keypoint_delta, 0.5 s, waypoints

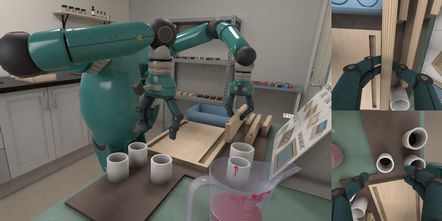R -12 203 510, 0 100 1, -78 -1 62, 71, tips 0 -45 145, 12 43 146, -12 43 146. L 299 250 792, 0 100 0, 86 0 -50, 11, tips 0 15 144, 12 -13 146, -12 -13 146. Base. Camera 1214, 1 28 96, 100 -3 0

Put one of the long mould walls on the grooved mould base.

R500502500503500498496499503t500500500i500500500m500500500 L437469445485501509504500497t500471484i500524488m500523488
